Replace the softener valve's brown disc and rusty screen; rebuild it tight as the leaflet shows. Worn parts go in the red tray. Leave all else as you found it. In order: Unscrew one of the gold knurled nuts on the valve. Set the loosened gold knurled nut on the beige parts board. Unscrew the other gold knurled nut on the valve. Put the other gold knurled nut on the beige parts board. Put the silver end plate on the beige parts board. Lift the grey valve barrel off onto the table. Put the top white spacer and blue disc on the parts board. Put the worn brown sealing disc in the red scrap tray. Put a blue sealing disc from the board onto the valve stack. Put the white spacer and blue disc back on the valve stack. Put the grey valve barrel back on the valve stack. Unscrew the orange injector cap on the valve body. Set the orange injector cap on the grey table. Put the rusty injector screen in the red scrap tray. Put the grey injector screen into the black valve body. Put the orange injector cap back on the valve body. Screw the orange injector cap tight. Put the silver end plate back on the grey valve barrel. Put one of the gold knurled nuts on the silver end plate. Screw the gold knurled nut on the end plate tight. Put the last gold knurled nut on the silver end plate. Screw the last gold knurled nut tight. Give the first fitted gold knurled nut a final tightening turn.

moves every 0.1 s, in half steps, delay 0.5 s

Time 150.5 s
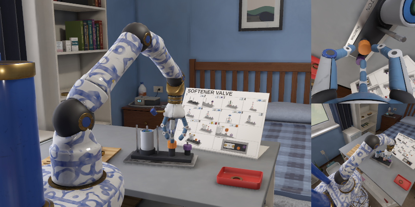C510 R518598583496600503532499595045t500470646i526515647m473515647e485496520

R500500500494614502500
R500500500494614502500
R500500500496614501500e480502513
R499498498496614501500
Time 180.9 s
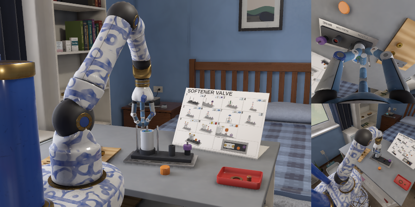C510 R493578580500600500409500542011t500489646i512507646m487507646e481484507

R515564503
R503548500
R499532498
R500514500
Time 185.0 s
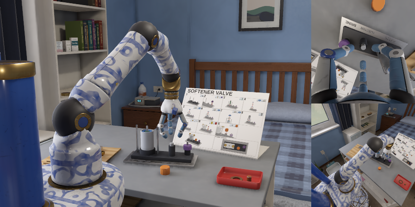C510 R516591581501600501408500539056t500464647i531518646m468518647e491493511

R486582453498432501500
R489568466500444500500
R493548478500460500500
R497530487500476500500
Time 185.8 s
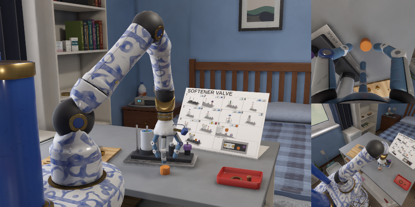C510 R509611555500600500408500461059t500463647i532518646m468519647e497490499

R500510500t500505500i496498500m504498500
R500518500
R500524500t500505500i496498500m504498500
R500524500t500505500i496498500m504497500
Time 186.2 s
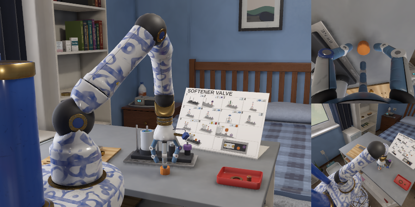C510 R509613554500600500410500457059t500463647i532518646m468519647e498491499

R500520500t500505500i496498500m504497500
R500512500t500505500i496498500m504497500
R500506500t500505500i496498500m505498500
Rt500505500i496498500m505498500
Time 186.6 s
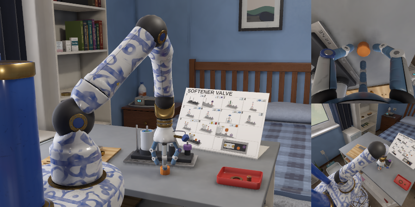C510 R509616554500600500410500457051t500467647i529517646m471517647e499493501

R500502500t500505500i496498500m505498500
Rt500505500i496498500m504497500
Rt500503499i497498499m504498499
Rt500509496i489493495m512493494
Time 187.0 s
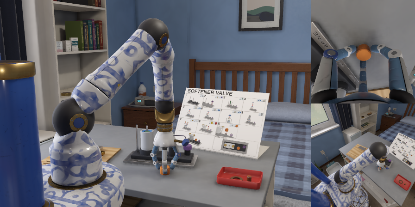C510 R509619554500600500410500457040t500473647i525514646m475514647e500495502

R499498498t500515493i481489490m520488489
R500486500t500517492i479488489m522487488
R501468502m521488489
R502448506500494500500
R505428516500484500500
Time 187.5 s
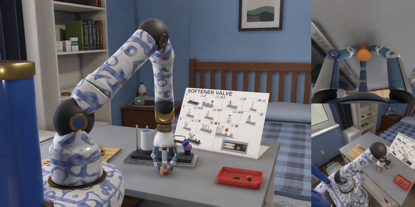C510 R509620554500600500410501457033t500477647i522513646m479513647e500495502

R510412536500466500500
R513404553500448500500
R517416568500430500500
R520436578498420501500
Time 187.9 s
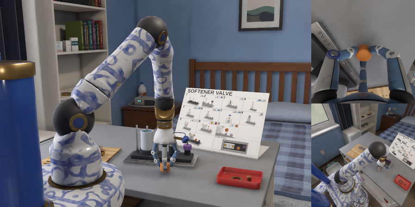C510 R509613555500600501410501455031t500478646i521513646m480512646e498492500

R523464586497424500500
R522492584500438500500
R515518566502458499500
R511532544502474499500
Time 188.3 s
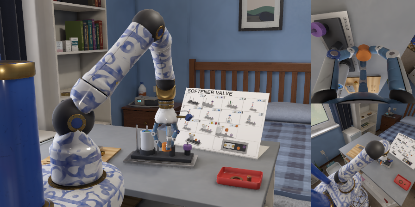C510 R511594565501600501432501427031t500478646i521513646m480512646e497489496

R504532522
R500526507
R498514501
hold
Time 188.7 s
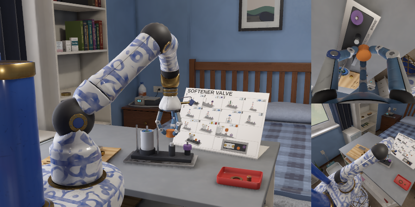C510 R516591582500600500471500404031t500478646i521513646m480512646e503500506

hold
hold
hold
R502500499
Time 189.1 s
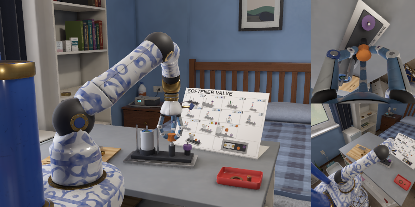C510 R516596584500600500476500403031t500478646i521513646m480512646e504504509

R500502497
R500506497
R500508500
R500508500
R500508500
R500508500
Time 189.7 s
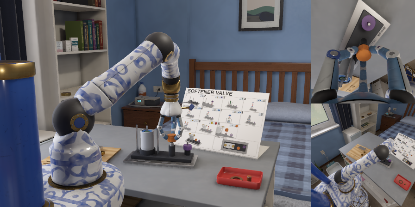C510 R516596584501600500476500403031t500478646i521513646m480512646e504504509

R500508500
R500508500
R500510500
R500510500
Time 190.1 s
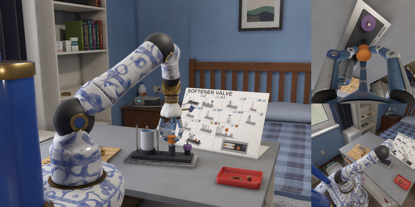C510 R516598584501600500476500403031t500478646i521513646m480512646e504505509

R500508500
R500508500
R500508500
R500506500
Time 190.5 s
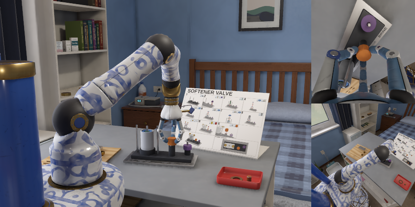C510 R516600584501600500476500403031t500478646i521513646m480512646e505506510

hold
hold
R502502499501548504500
R503502498502596506500
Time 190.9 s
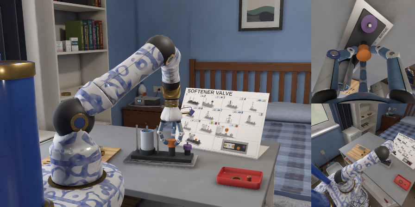C510 R516602584501600500476500403031t500478646i521513646m479512646e505507510

R503502498500616507500
R502502499498618507500
R500502497496618505500
R500502497495618504500
R499502498495618504500
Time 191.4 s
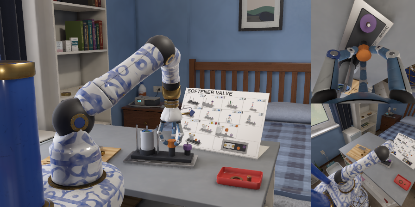C510 R516602584499600501454500411031t500478646i521512646m480512646e504506511

R499502498495618504500
R499502498495618504500e478492514
R499502498495616504500
R499502498495618504500
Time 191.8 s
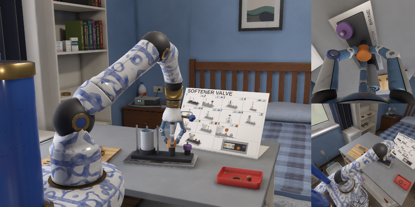C510 R517602584496600503403497478031t500478646i521513646m479512646e499502513

R497502500495618504500
R497502500495616504500
R497502500494616505500
R498502501494616505500
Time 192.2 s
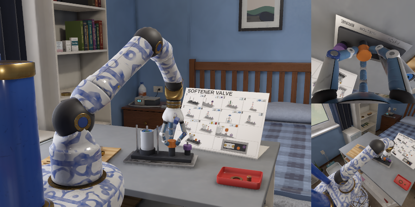C510 R517602584496600503420495560031t500478646i521513646m480513646e494500516

R498502501495616504500
R497502502494618502500
R497502502494618502500
R498502501497616502500
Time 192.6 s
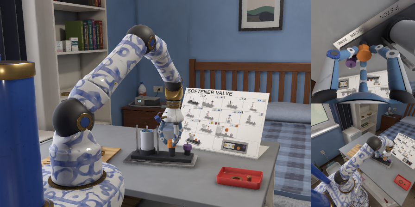C510 R516602584497600503495497600031t500478646i522513646m480513646e487498520

R498502501497616502500
R500502503495618504500
R500502503495616504500
R501502502495616504500
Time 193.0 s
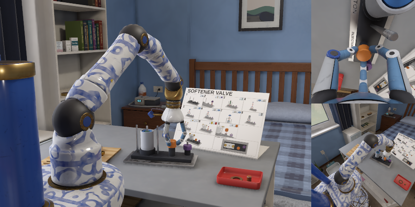C510 R516602584496600502574501568031t500478646i522512646m480512646e481498524

R501502502494618502500
R501502502496618501500
R501502502496616501500
R500502500494616499500
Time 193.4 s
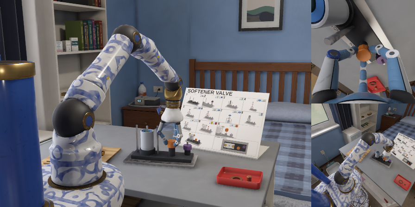C510 R516603584496600503600504498031t500478646i522512646m480512646e477498527

R500502500495616496500
R500502500496618495500
R500502500496610495500
R502502499496568498500
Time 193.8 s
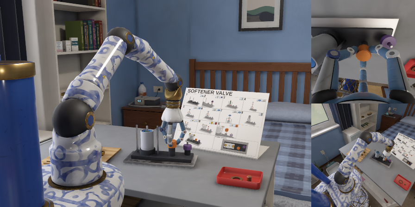C510 R516603584496600503554504416031t500478646i521512645m480512646e470500532

R502502499497524500500
R502502499500504500500
hold
hold
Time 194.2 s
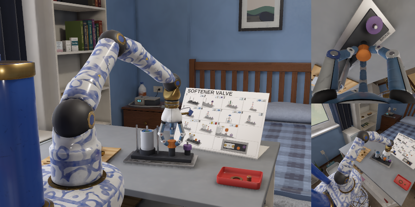C510 R516603585500600502471502404031t500478646i521512645m480512646e462503536

R500502497500496500500t500512495i484492493m515491493
Rt500504498i494497498m505497498
R500502497498496501500t500499500i501500500m500501500
R499502498498494501500t500499500i501501500m499501500
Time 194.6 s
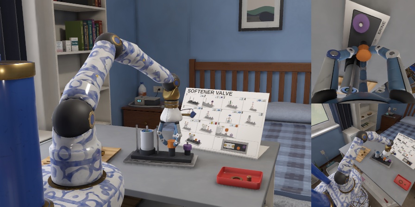C510 R516603585500600501452501412031t500478646i521512646m480512646e461503537

R499502498500490500500t500499500i502501500m499501500
R499500498500480500500t500498500i502501500m499502500
R500492497501442502500t500496500i504502500m497503500
R502482499502404503500i502501500m498502500
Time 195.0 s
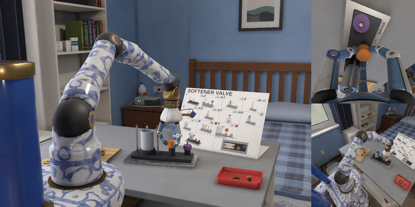C510 R516603585500600501453501412032t500477646i521512646m479512646e461503537

R508476497504388505500m498501500
R514476495505386504500t500499500
R510484497507386502500t500499500m499500500
R503494498506384501500t500499500i501500500
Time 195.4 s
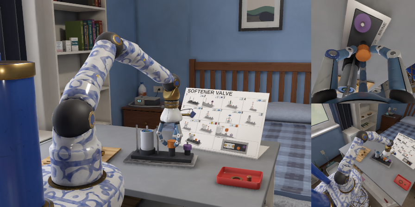C510 R516603584500600501466501406037t500474646i523514646m477513646e463502536

R500498500504384499500t500499500m499500500
R500500500505386496500t500499500i501501501
R500498500506386498500
R500498500504384499500
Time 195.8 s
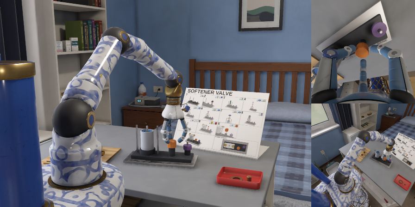C510 R518598584497600502545504411042t500471646i525515646m475515646e470498530

R502500499504384499500
R500500500506386498500
R500498500506386498500
R502498499505386496500
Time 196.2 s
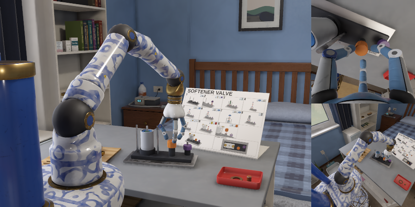C510 R518598584496600503594504466044t500470646i526515646m474515646e474497527

R500500500503384498500
R500500500503384498500
R500500500506386498500
R500500500506386498500
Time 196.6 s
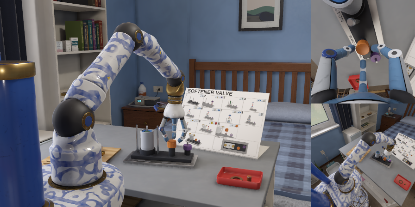C510 R518598583496600503581501558045t500470646i526516647m474515646e481496522

R500498500503384498500
R500498500503384498500e533508480
R500500500506386498500
R502500499506386498500
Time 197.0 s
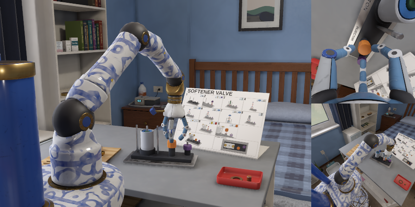C510 R518598583496600502508498600045t500470646i526516647m474515646e487496519

R500500500505386496500
R500498500505386496500
R499500498504384499500
R499502498503384498500
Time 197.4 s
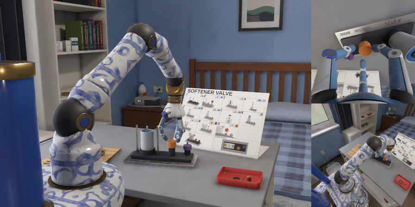C510 R518597583496600502430496571045t500470646i526516647m474515646e493498515

R495508504504386495500
R486518505504386495500
R491522504501386494500
R497522502500392493500
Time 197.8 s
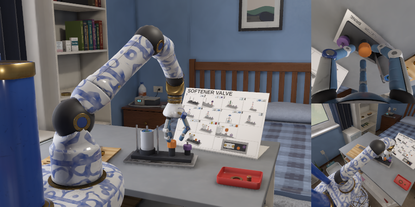C510 R518597583497600503400496505045t500470646i526516647m474515646e497499512

R500512500499432496500
R499504498499476498500
hold
hold
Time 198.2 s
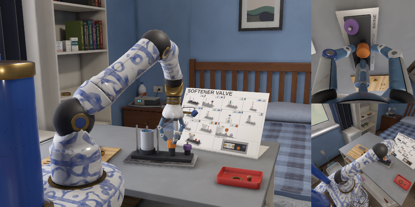C510 R516600584498600501439500420045t500470646i526516647m474515646e503505510

R500498503502502499500t500502500i497498500m502499500
Rt500505500i495497500m504498500
R500500503500504500500
Rt500505500i495497500m504498500
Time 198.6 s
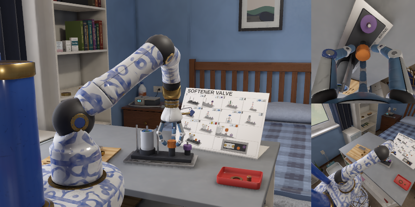C510 R516602584500600500477500403045t500470646i526516647m474515646e504506511

R500500500500504500500t500505500i499499500m504498500
R500500500500504500500m499500500
R500500500501506502500t500502499i495497498m504498499
R500500500501516502500t500508497i486492494m512493495
